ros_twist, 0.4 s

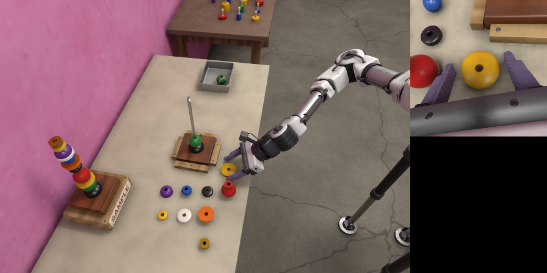R 750 31 757, 73 20 -65, 26 -96 0, 72. Base. Camera 665 562 1612, 18 -60 -78, -98 -20 -7

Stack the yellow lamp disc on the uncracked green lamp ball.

twist: {linear: {x: 0.001, y: 0.000, z: -0.001}, angular: {x: 0.00, y: 0.00, z: 0.00}}
gripper: {position: 0.045}
cmd_vel: {linear: {x: 0.000, y: 0.000}, angular: {z: 0.000}}
